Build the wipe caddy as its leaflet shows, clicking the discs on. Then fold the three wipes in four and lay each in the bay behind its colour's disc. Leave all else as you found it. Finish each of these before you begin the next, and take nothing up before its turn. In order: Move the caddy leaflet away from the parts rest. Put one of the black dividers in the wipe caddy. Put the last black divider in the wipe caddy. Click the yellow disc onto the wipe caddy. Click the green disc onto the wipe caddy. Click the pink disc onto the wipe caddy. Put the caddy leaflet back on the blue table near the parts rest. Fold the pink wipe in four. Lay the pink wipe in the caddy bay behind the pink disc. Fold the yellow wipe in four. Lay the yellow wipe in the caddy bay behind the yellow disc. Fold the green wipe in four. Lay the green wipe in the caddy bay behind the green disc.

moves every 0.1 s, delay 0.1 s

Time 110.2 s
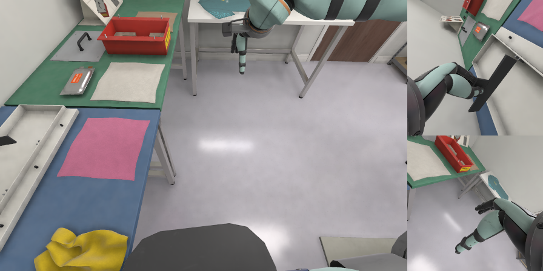C554 R526572363500600500489500599081t513490603i518589604m503589605e594518303 L335611324474597496510499401000t514466604i518455606m506455605e376582239

L503518519501508500500
L502516506
L502509500
hold
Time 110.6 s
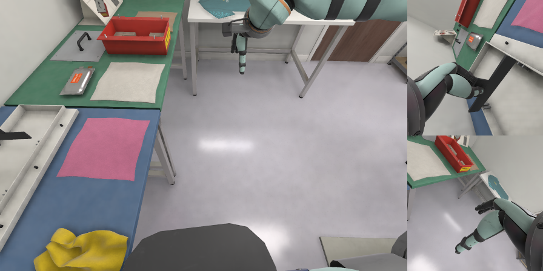C554 R526572363500600500489500599081t513490603i518589604m503589605e594518303 L336619332475597499500499400000t514466604i518455606m506455605e379584245

L501498499
hold
hold
L502499500502502504500
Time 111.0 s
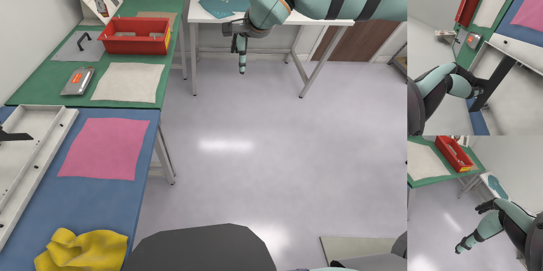C554 R526572363500600500489500599081t513490603i518589604m503589605e594519303 L336619332474597500500500400000t514466604i518455606m506455605e379584245

L503500501502503508500
L503500501502503509500
L503500500502503507500
L503500500502502504500
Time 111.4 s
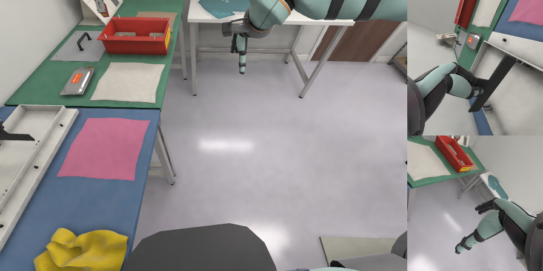C554 R526572363500600500489500599081t513490603i518589604m503589605e594518303 L336620333464593503496502400000t514466604i518455606m506455605e379587242

L502501499
L501502499
L501504499
L501504499
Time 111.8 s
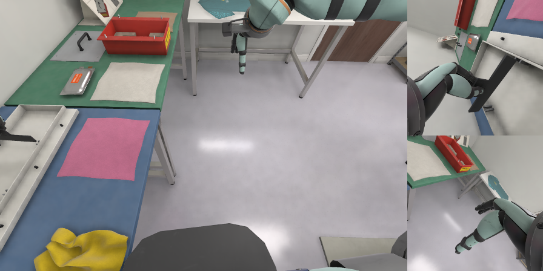C554 R526572363500600500489500599081t513490603i518589604m503589605e594519303 L336621333462593505495503400000t514466604i518455606m506455605e379588242

L502504499
L504502499t504473486m498513492
L505501499
L505500499
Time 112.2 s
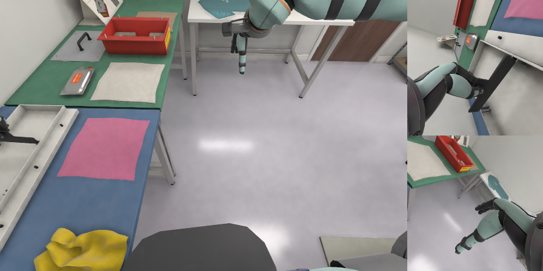C554 R526572363500600500489500599081t513490603i518589604m503589605e594519303 L337624333462592505495503400000t514466604i518455606m504455605e380589241

L504500499m500511494
L502502499500500499500
L501505499500500498500
L500507500500500497500m501509495
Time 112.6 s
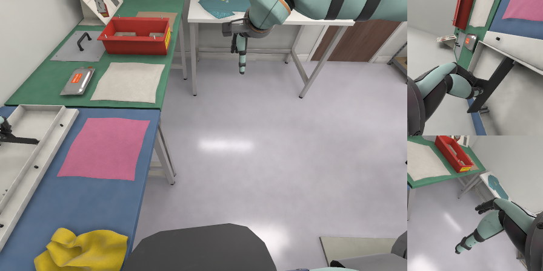C554 R526572363500600500489500599081t513490603i518589604m503589605e594519303 L337625333463593505495503400000t513466604i518455605m502455605e380589241

L498508500500500496500
L497509499500500496500
L497509499500500496500
L498506499
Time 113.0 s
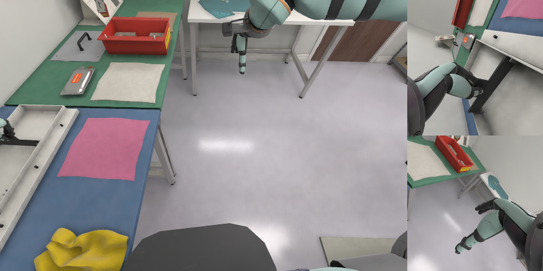C554 R526572363500600500489500599081t513490603i518589604m503589605e594519303 L336631333470595505495503400000t513466604i518455605m501455605e381590244

L500503499
L501501499
hold
hold
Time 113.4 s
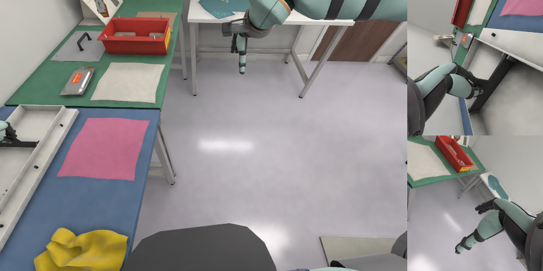C554 R526572363500600500489500599081t513490603i518589604m503589605e594519304 L335632333470595505495503400000t513466604i518455605m501455605e381590245

Lt503479490i498515493m502507496
Lt501493498i499505498m501503499
Lt500501500i499499500m500499500
Li498498500m499498500
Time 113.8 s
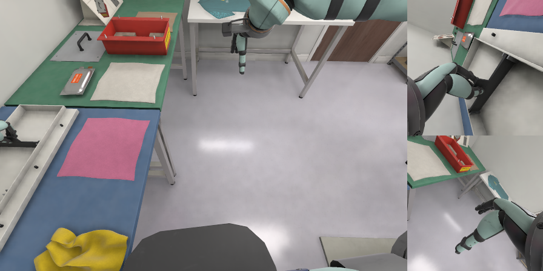C554 R526572363500600500489500599081t513490603i518589604m503589605e594519303 L335632333470595505495503400000t514467605i520455606m502455605e381590245

Lt500501500i500498500m499498500
Lt500502500i500498500m499497500
Lt500505500i500494500m500495500
Lt499512499i499489500m501490500
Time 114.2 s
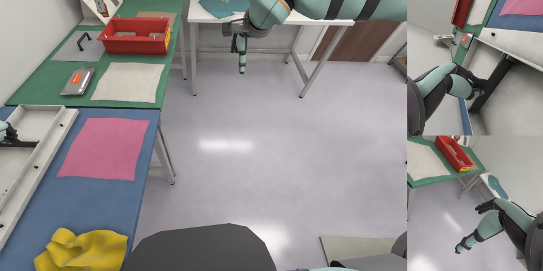C554 R526572363500600500489500599081t513490603i518589604m503589605e594519303 L336632333470595505495503400005t513470605i519452606m501452605e382590244

Lt499513500i499487500m501487500
Lm502490500
hold
hold
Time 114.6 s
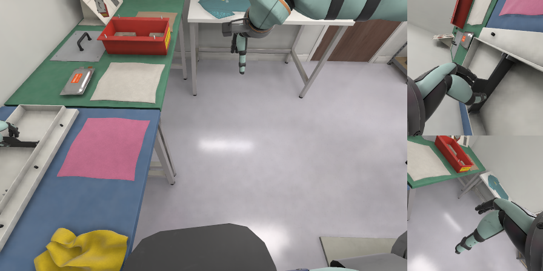C554 R526572363500600500489500599081t513490603i518589604m503589605e594518303 L336632333470595505495503400030t512482605i518439606m502439605e382590244

hold
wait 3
L501496499
L501484499
L501471497500499500500
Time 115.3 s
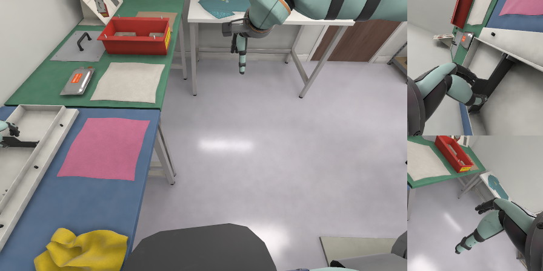C554 R526572363500600500489500599081t513490603i518589604m503589605e594518303 L336630333470595505495503400032t512483605i517438606m503438605e381589244

L500464487500496499500
L499463475500493499500
L498475462500489499500
L497488451500485499500e494499456
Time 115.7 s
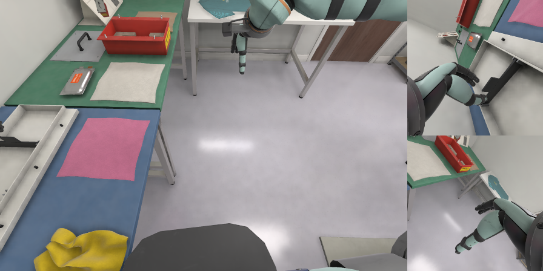C554 R526572363500600500489500599081t513490603i518589604m503589605e594518303 L335617325470595502503503400032t512483605i517438606m503438605e376585232

L497494447500483499500e498501454
L497496446499483499500e500500455
L496496447499483499500e503499458
L496495447499483499500e505498460
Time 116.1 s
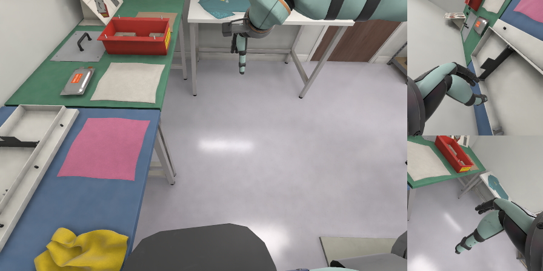C554 R526572363500600500489500599081t513490603i518589604m503589605e594519304 L333615300472596494531503405032t512483605i517438606m503438605e377585212

L497495446499484499500e508498461
L497496446499483499500
L496496446499483499500
L495496446499483499500
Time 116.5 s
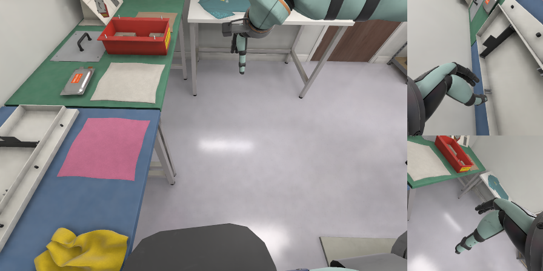C554 R526572363500600500489500599081t513490603i518589604m503589605e594519304 L332614279475596488551503414032t512483605i517438606m503438605e381585195

L495496446499483499500
L494497446499483499500
L491497447500482499500
L488498448500482499500e516501477
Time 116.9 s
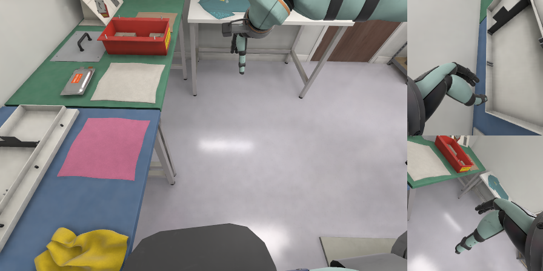C554 R526572363500600500489500599081t513490603i518589604m503589605e594519304 L329612253481597482573502432032t512483605i517438606m503438605e389584181

L484499448499483499500e514501482
L481500449499482499500
L477501451499482500500
L474503452499483500500
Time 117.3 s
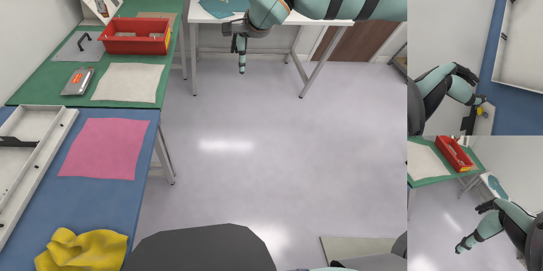C554 R526572363500600500489500599081t513490603i518589604m503589605e594519304 L322613234487597478587500451032t512483605i517438606m503438605e394584175

L471504455499483500500
L467504457499483500500
L465504458499483501500
L465505460500484501500
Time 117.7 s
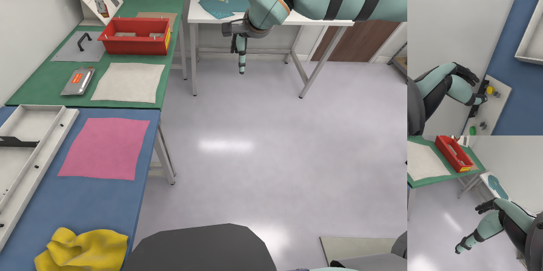C554 R526572363500600500489500599081t513490603i518589604m503589605e594519304 L309615215494597475597499474032t512483605i517438606m503438605e392583176

L467505463500485501500
L470504466499486501500
L478502474499490501500
L486501483499493501500
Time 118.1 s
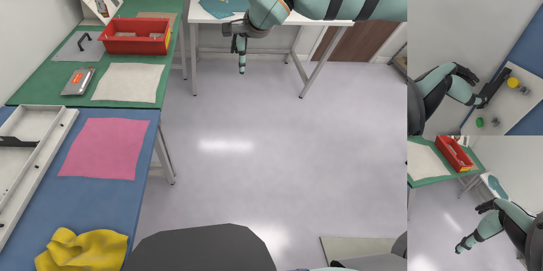C554 R526572363500600500489500599081t513490603i518589604m503589605e594519304 L295618200500597475600499496032t512483605i517438606m503438605e386580182

L494500490
L499499496
hold
hold
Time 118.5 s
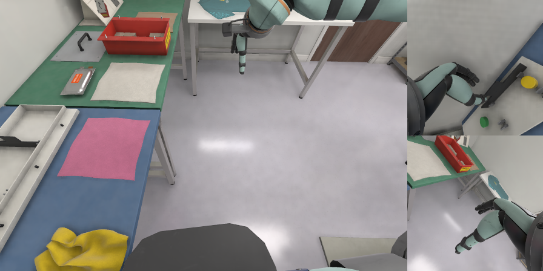C554 R526572363500600500489500599081t513490603i518589604m503589605e594519304 L292618197500597474600500500032t512483605i517438606m503438605e385579183

L501508498t500495500i500504500m500503500
L501518496t500493500i500506500m500505500
L501521497i500506500
L501521498t500494500i500507500m500505500
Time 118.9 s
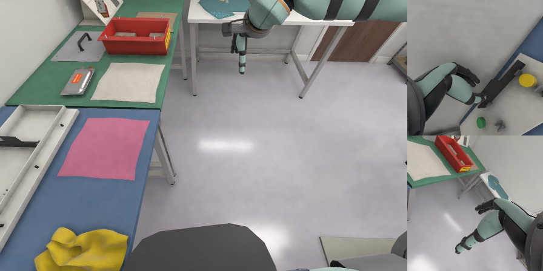C554 R526572363500600500489500599081t513490603i518589604m503589605e594519304 L292626196500596474600500500021t512477605i517444606m503443605e386582184

L501517499t500495500i500507500m500505500
L501512500t500495500i500507500m500505500
L502506499t500494499i500507499m500505500
Lt500494499i500507499m500505500
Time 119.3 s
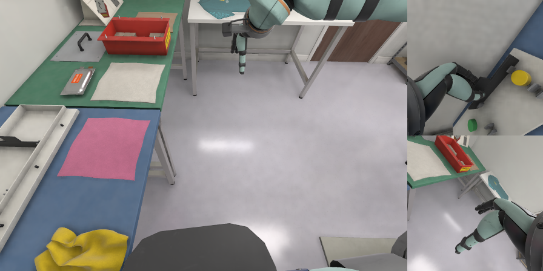C554 R526572363500600500489500599081t513490603i518589604m503589605e594519304 L292631196500597474600500500010t513472605i517451606m503448605e386584185

Lt500495500i500506500m500505500
Li500505500m500505500
Lt500502500i500500499m500505500
Li500499499m500505500
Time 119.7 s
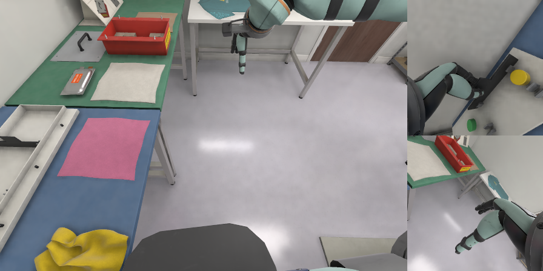C554 R526572363500600500489500599081t513490603i518589604m503589605e594519304 L292631196500597474600500500004t513470605i518454606m503454605e386584185

Lt500497499i500503499m500500499
Lt501485496i499511497m501503498
L501498499t503475490i499518493m501506496
Lt504470485i498522489m501509495
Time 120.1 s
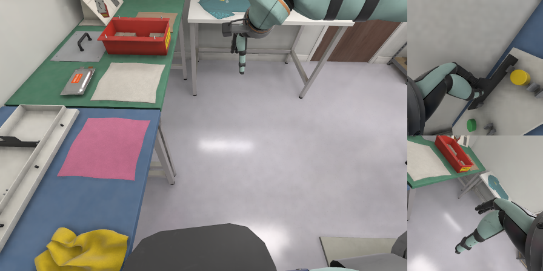C554 R526572363500600500489500599081t513490603i518589604m503589605e594519304 L292631196500597474600500500000t513468605i517455606m504455605e386584185

Lm500509495
hold
L501496499
L501484499
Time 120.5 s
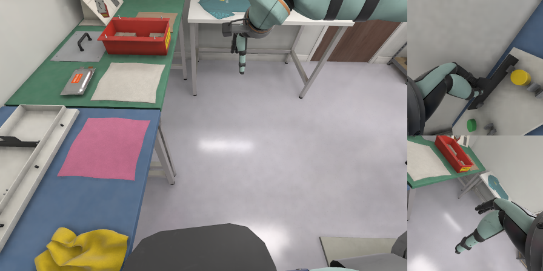C554 R526572363500600500489500599081t513490603i518589604m503589605e594519304 L292630195500597474600500500000t513467604i518456606m503455605e386584185

L502470500
L505457503501501500500
L509453508501503500500
L520466520500508500500
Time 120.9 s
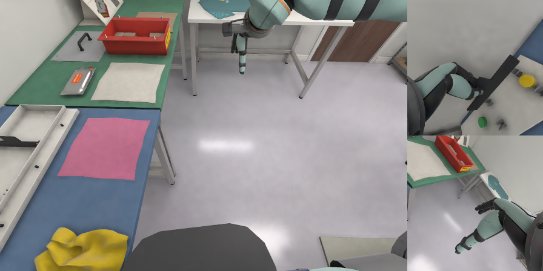C554 R526572363500600500489500599081t513490603i518589604m503589605e594519304 L295613199499597474600500496000t512467604i518456606m503455605e386579181

L531482532500513500500
L536491538500515499500
L538495540500516499500
L538497540500516499500
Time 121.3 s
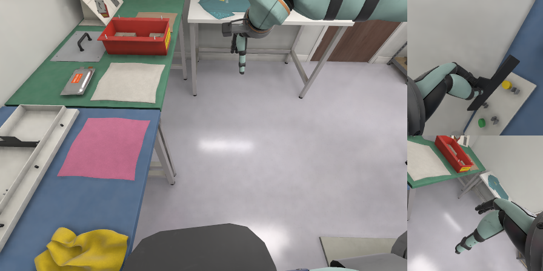C554 R526572363500600500489500599081t513490603i518589604m503589605e594519304 L308610214493596474597501476000t512467604i518456606m503455605e392581175

L536497540501517499500
L534497543501519499500
L532497544501520499500
L528498546501522499500
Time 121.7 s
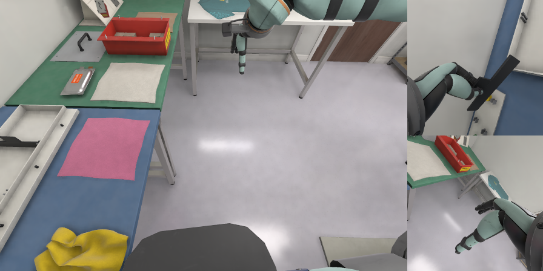C554 R526572363500600500489500599081t513490603i518589604m503589605e594519304 L322609233486596477587500450000t512467604i518456606m503455605e393583175

L524498548501524499500
L521498550500526499500
L517499551500528499500
L513499553501530499500
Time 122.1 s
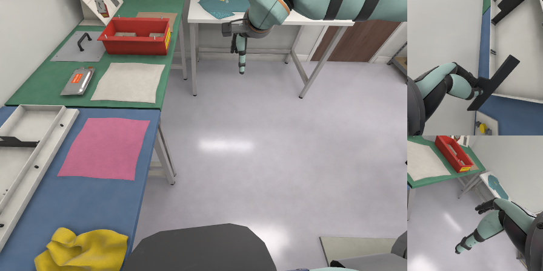C554 R526572363500600500489500599081t513490603i518589604m503589605e594519304 L331609255479596483561499421000t512467604i518456606m503455605e388582181

L510499553502530500500t504473486i498522488m501508496e483502529
L509498552502531500500e484503532
L508500551501531500500e484501535
L507508545501526500500e488503534
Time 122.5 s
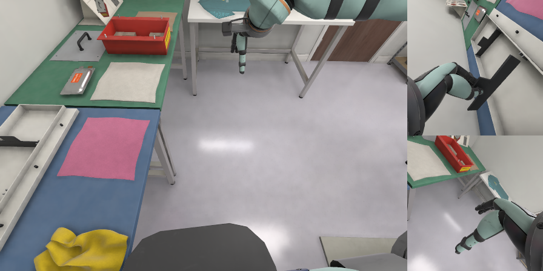C554 R526572363500600500489500599081t513490603i518589604m503589605e594519304 L334610278474597494519499402000t512467604i518456606m503455605e380582194

L506516534501520500500e494509529
L504518519501512500500
L502516507501505500500
L502508501
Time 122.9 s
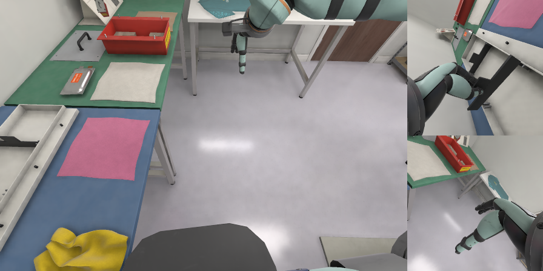C554 R526572363500600500489500599081t513490603i518589604m503589605e594518303 L335618288474597500500499400000t512467604i518456606m503455605e379586202

hold
hold
hold
L500500501502500502500
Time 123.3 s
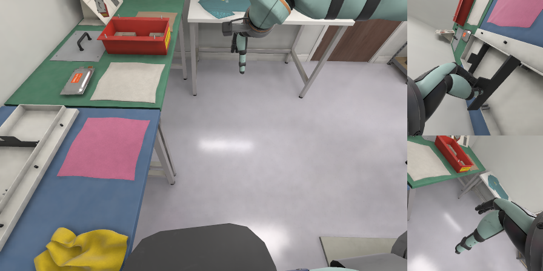C554 R526572363500600500489500599081t513490603i518589604m503589605e594519304 L335619288474596500500500400000t512467604i518456606m503455605e379586202

L500501502503499505500
L501500501503499505500
L501500501503499505500
L501500500
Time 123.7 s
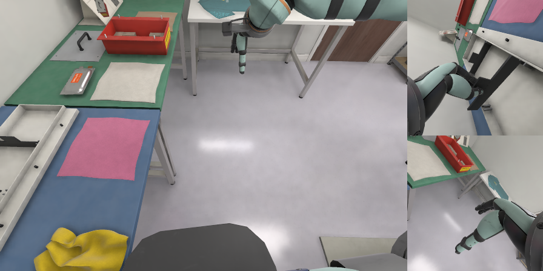C554 R526572363500600500489500599081t513490603i518589604m503589605e594519304 L335620290467594504501505400000t512467604i518456606m503455605e382590202

L501500500
L501502499
L501504499
L501505499
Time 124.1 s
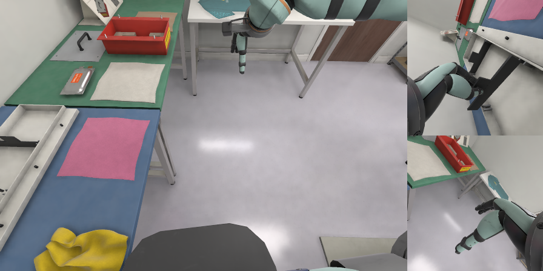C554 R526572363500600500489500599081t513490603i518589604m503589605e594519304 L335622289467594504501504400000t512467604i518456606m503455605e382591202

L502504499
L504502499i498523488m501507497
L506501499
L505500499
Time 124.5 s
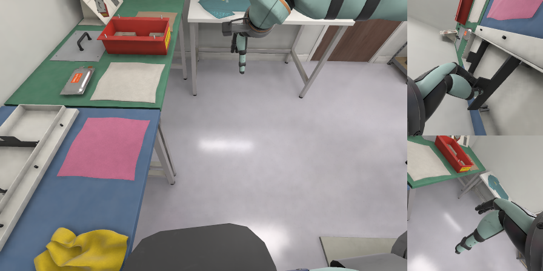C554 R526572363500600500489500599081t513490603i518589604m503589605e594519304 L336624290467594504501505400000t512467604i518456606m503454605e383592201

L503501499
L502503499500500499500
L502505499500500498500
L501507499500501496500
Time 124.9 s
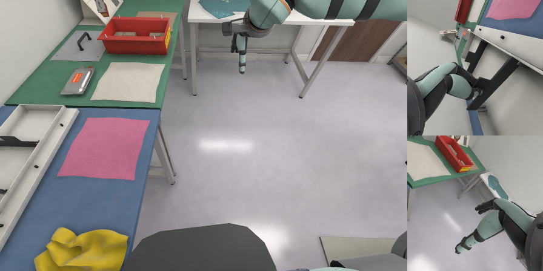C554 R526572363500600500489500599081t513490603i518589604m503589605e595519304 L336626289468595504501505400000t511467604i517456606m503454605e384593202

L500509499500501495500
L499510500500500495500
L499510499500500496500
L500507499500500498500
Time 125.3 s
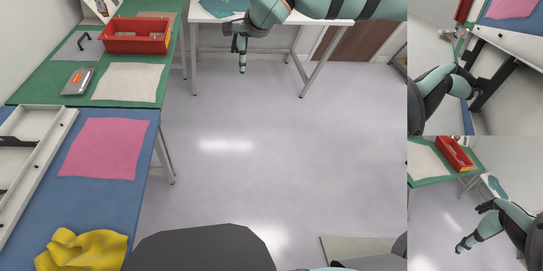C554 R526572363500600500489500599081t513490603i518589604m503589605e594519304 L335631289475597504501505400000t512467604i517456606m503454605e384593204

L500505499
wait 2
L500501500t504476489i498519490
Lt503480492i499511495m501504498
Lt501499500i500492501m501493501
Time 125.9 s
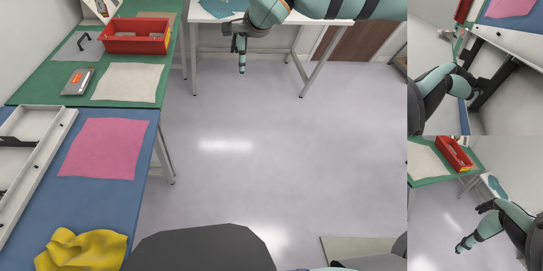C554 R526572363500600500489500599081t513490603i518589604m503589605e594519304 L334632290475597504501505400000t512467604i518456606m503455605e383594204

Lt500522503i502473503m500478504
Lt499534501i502463501m500463502
Lt500535500i502467499m502463499
Lt501528496i501481497
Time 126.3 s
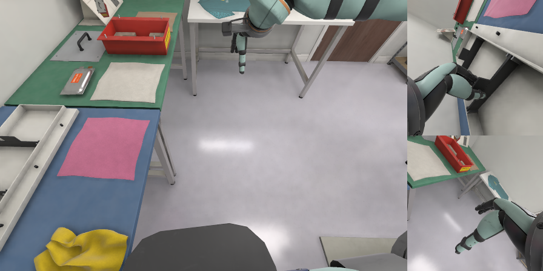C554 R526572363500600500489500599081t513490603i518589604m503589605e594519304 L334633290475597504501504400059t511495607i519423608m503423608e384594204

Li501488497m502488497
hold
L501496499t500497500i500500499m500502499
L501485499t500489501i500508500m500508500
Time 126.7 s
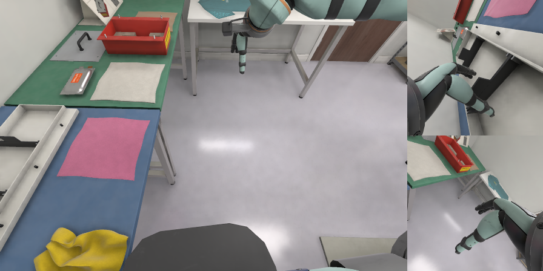C554 R526572363500600500489500599081t513490603i518589604m503589605e594519304 L334632290475597504501505400081t513509604i520413605m505412605e383594204

L500472497t500485501i500512500m500512500
L496464488500499500500t500488500i500512500m500512500e493484491
L491464477500497499500t500490500i500512500m500512500e495484486
L485478465500495498500t500496500i500506500m500510500
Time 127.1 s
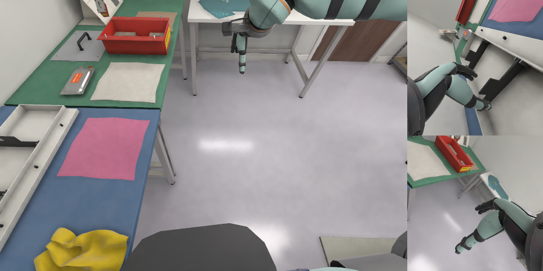C554 R526572363500600500489500599081t513490603i518589604m503589605e594519303 L333621286475597504502504400057t513495605i520426605m505424605e381587199

L481493456500494498500t500495500i500505500m500505500
L479499452499494498500t500498500i500501500m501500500
L479501451499494498500t500492499i500504500m500502499
L479501451499494498500t500499500i500501500m500502500
